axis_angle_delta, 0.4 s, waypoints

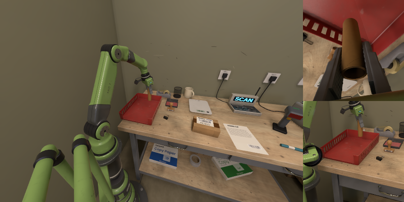R 405 244 153, 26 -1 -97, 0 100 0, 29. Camera 45 -402 511, 43 75 -51, 87 -50 0

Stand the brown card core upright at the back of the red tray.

position: 0.7 7.1 -5.5; rotation: 0.78 -0.38 0.50 0.4; gripper: 2.5
